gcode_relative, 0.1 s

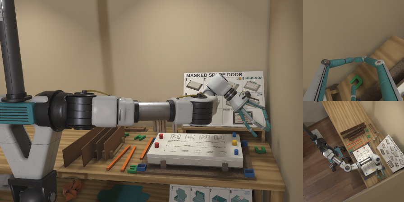R 520 -836 142, -14 -72 -68, -30 68 -66, 61, tips 0 -7 200, 6 3 200, -84 48 199. Base. Camera -780 -635 609, 94 23 -25, 22 -97 -6

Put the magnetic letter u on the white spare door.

G91 G1 X-0.1 Y1.8 Z0.4 A0.0 B0.0 C0.0 S59.7
